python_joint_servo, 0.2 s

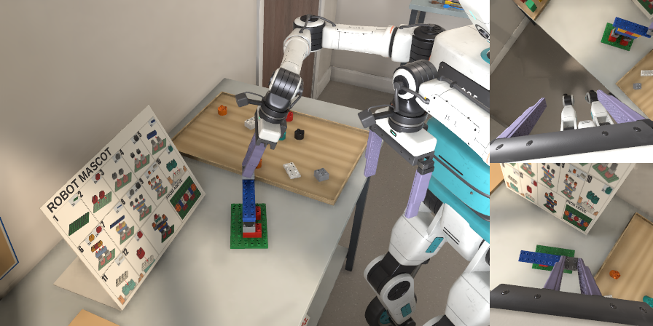R joints 85 50 -84 103 -111 89 77, 536 -273 148, 30 -14 -95, -41 -91 0, 30. L joints 109 25 -85 108 111 -97 85, 368 60 277, 0 0 -100, 0 -100 0, 128. Torso joints 352. Base. Camera 977 673 1001, -32 -71 -63, -91 42 0
right.servo_j([1.481, 0.872, -1.467, 1.806, -1.943, 1.547, 1.350])
right.gripper.move(0.030)
left.servo_j([1.905, 0.438, -1.485, 1.883, 1.931, -1.688, 1.481])
left.gripper.move(0.128)
torso.move(0.352)
base.move(0.000, 0.000, 0.000)

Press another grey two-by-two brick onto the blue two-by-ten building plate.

right.servo_j([1.470, 0.873, -1.471, 1.806, -1.954, 1.536, 1.353])
right.gripper.move(0.000)
